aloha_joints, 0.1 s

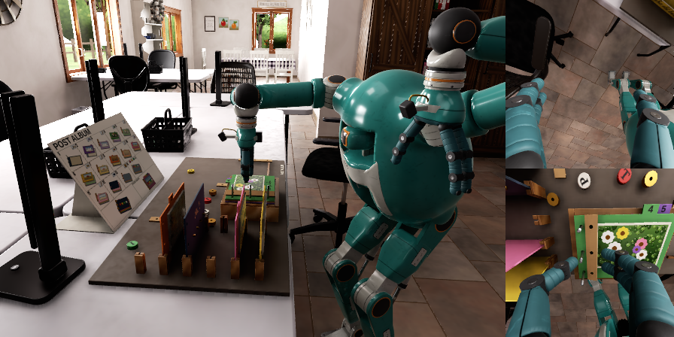R joints 103 44 -60 97 -93 100 7, 497 -50 889, -1 1 -100, -38 -93 0, 34, tips 0 -26 145, 12 25 147, -12 25 147. L joints 86 130 -42 120 -55 96 -66, 319 423 1053, 0 0 -100, 0 -100 0, 126, tips 0 75 145, 12 -74 147, -12 -74 147. Torso joints 392. Base. Camera 826 863 1275, -33 -87 -35, -94 35 1
[1.492, 2.260, -0.729, 2.091, -0.965, 1.682, -1.154, 1.00, 0.000, 0.075, 0.145, 0.012, -0.074, 0.147, -0.012, -0.074, 0.147, 1.801, 0.765, -1.051, 1.697, -1.618, 1.747, 0.126, 0.27, 0.000, -0.026, 0.145, 0.012, 0.025, 0.147, -0.012, 0.025, 0.147, 0.392, 0.000, 0.000, 0.000]

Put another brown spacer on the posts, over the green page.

[1.492, 2.260, -0.729, 2.091, -0.966, 1.683, -1.154, 1.00, 0.000, 0.075, 0.145, 0.012, -0.074, 0.147, -0.012, -0.074, 0.147, 1.789, 0.776, -1.053, 1.698, -1.625, 1.739, 0.105, 0.27, 0.000, -0.027, 0.145, 0.012, 0.025, 0.147, -0.012, 0.026, 0.147, 0.392, 0.000, 0.000, 0.000]
